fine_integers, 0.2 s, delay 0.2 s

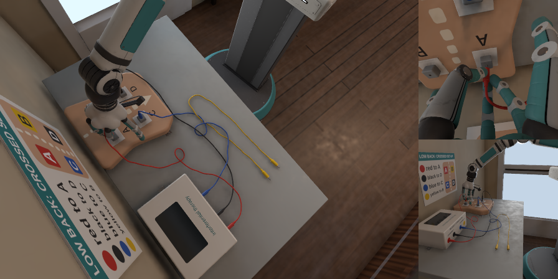R 820 -62 106, 29 -1 -96, 92 28 28, 6, tips 0 -16 148, 96 -31 142, 6 6 148, -6 7 149, -95 -31 142. Base. Camera 835 265 804, -29 -10 -95, -64 76 11
81987,-6195,10573,17311,23103,2523,643,0,-1551,14751,9588,-3075,14157,649,567,14794,-650,695,14917,-9541,-3100,14175,0,0,0

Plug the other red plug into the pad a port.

82149,-5934,10251,17314,23104,2527,0,0,-746,14397,9338,-3025,14307,-2,20,14345,49,-100,14419,-9341,-3050,14324,-2,-21,0
